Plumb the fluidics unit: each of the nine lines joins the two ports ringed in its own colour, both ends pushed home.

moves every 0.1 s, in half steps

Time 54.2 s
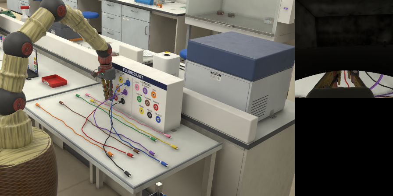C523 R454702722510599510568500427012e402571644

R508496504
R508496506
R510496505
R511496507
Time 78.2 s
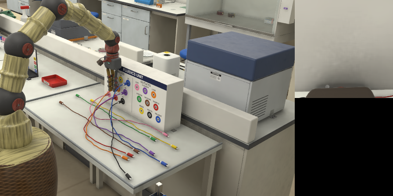C523 R460687720504600504569500427012e404569642

R511494507
R513494508503500497500
R514494510
R510494505
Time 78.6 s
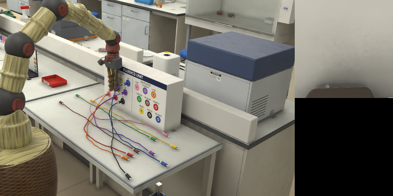C523 R461687721504600503569500427012e405570643

R502496499502502499500
R499496496
hold
R498496494500500500500
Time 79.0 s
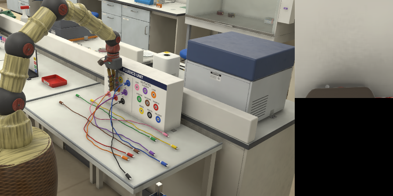C523 R461687721504600504568501427012e404569642

hold
hold
R499496496500500500513
hold
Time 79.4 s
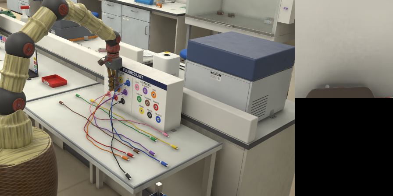C523 R461687721504600504569501427012e404569642

hold
hold
hold
R499496496
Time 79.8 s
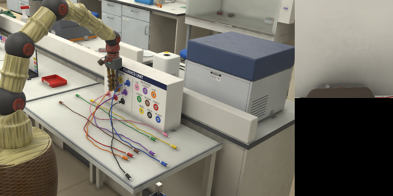C523 R460687721503600504569500427020e404569642

hold
hold
R499494498
R499484496
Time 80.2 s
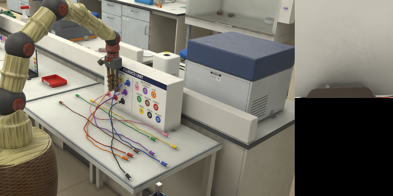C523 R460687721503600504568500427025e404569642

R496466495
R492438494500492500500
R484416497500480500500
R468426504500462500500
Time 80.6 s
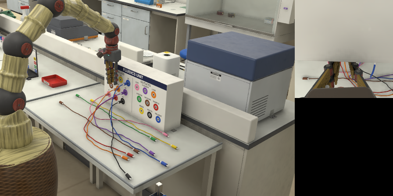C523 R458674721503600504575500434025e401565639

R449454513500446500500
R441494520500436500500
R441522524500434500500
R445542525498436501500
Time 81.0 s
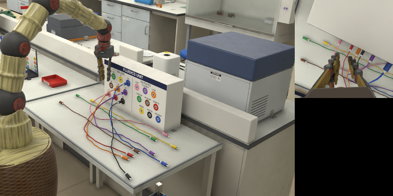C523 R446675725502600505596500473025e396563638

R447546524500436500500
R448550522500436500500
R449550519500436500500
R451550523500436500500
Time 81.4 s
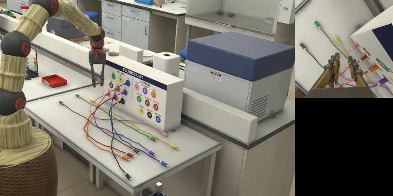C523 R436686730500600504598500518025e394566644

R455550523500436500533
R460554526503436501500
R469560527503438501500
R480568530500448500500
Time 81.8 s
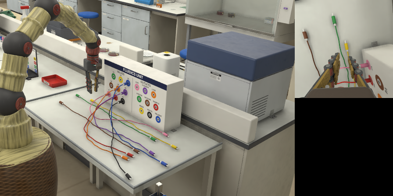C523 R428698736497600504581500559025e394571651

R493572530500462500500
R502558525502480499500
R507536515
R506512504
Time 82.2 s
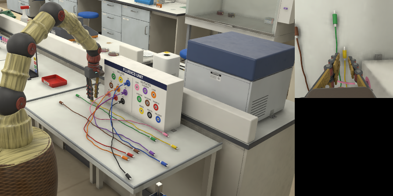C523 R429709741497600503573500568025e397579659

hold
hold
hold
hold
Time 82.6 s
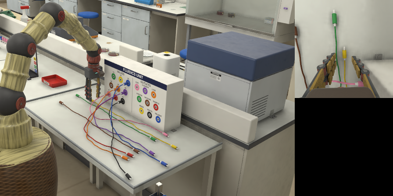C523 R429709741497600504573499568053e397580659

hold
hold
hold
hold
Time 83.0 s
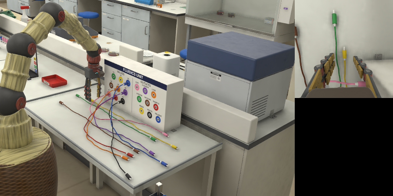C523 R429709741497600504573499568058e397580659

hold
hold
hold
R501496497500500500467
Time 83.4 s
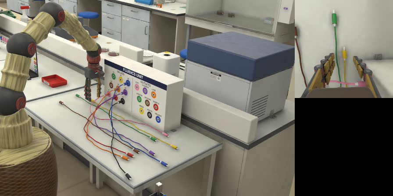C523 R429709741497600504573499568058e397580659

R501498497
R501500497501500502500
R499502498
R499502498
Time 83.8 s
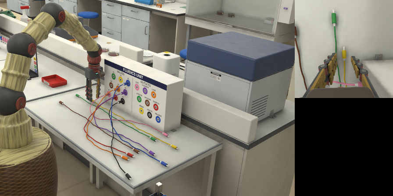C523 R429710741496600504573500568039e397580659

R499500498
R501500497
R502502499
R501508497
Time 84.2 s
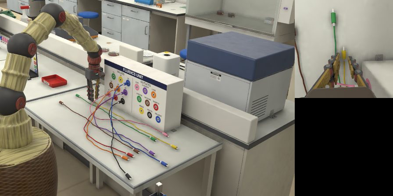C523 R429711741496600504573500568025e398581660

R499514498
R499516496
R499514498
R499508498
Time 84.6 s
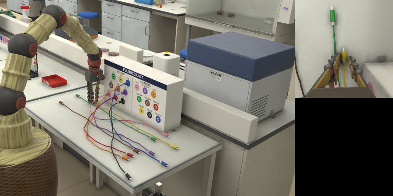C523 R429715741496600504573500568025e398582661

R499504498
R501500497500500500500
R501502497500500500475
hold
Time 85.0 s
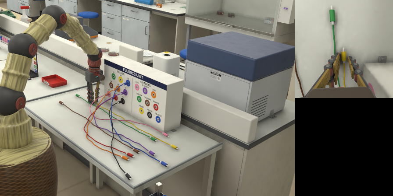C523 R429715741496600504573500568025e398583662

hold
hold
R499502498
hold
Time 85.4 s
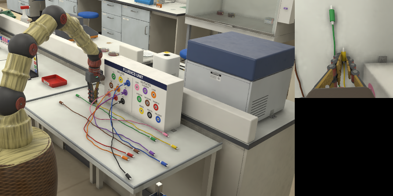C523 R429715741496600503573501568012e398583662

hold
hold
hold
hold
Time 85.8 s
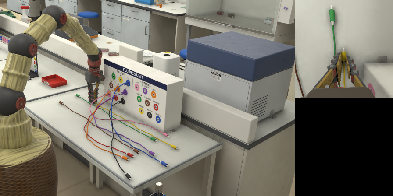C523 R429715741496600504573500568012e398583662

hold
hold
hold
hold
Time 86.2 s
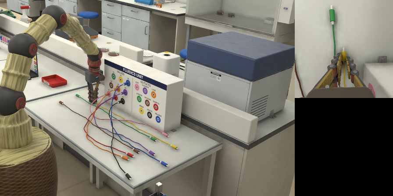C523 R429715741496600504573500568012e398583662

hold
hold
R494488489
R489474479501502502500
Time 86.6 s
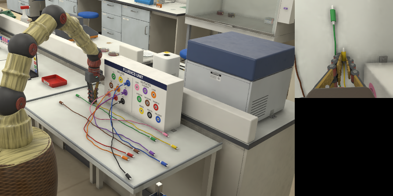C523 R429715740496600504573500568012e398583661

R479448463500506500500
R473430450500514500500
R468418443500534500500
R469416439498552501500
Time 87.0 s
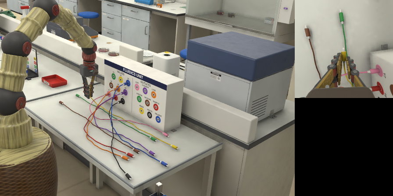C523 R423701731497600505584499555012e393572651

R479416437498564501500
R490418434499566503500
R508422430499568503500
R524426427498570501500
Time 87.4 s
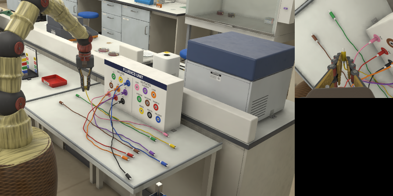C523 R422686717499600506599500512012e387561635

R541434427496570501500
R554442429496568501500
R571450441498568501500
R583458453498570501500
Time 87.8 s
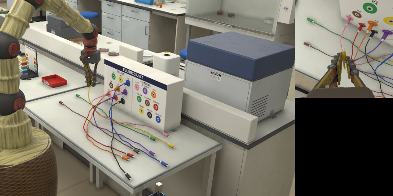C523 R434675705501600506593501464012e386555623

R594468477498570501500
R598478503497564499500
R592490530499550498500
R580498545499532498500
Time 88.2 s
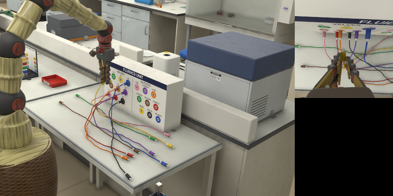C523 R453672707502600503572501430012e393558627

R558502542499516498500
R537500528
R516498511
hold
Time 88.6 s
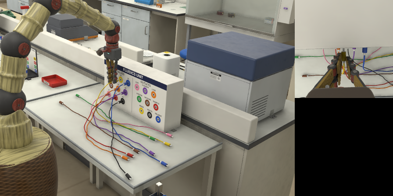C523 R460672713503600503569500427012e399562634

hold
R501498497502500499500
R501498497
hold
